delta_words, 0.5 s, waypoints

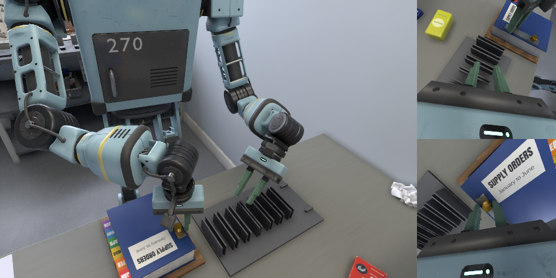R -37 568 389, 0 100 0, -100 0 -9, 27. L 132 537 466, -48 71 -52, -73 0 68, 30. Base. Camera 1385, 4 61 80, 100 -7 0

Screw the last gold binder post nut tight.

R left 1 near 1 ccw 68 L right 0 B500500500
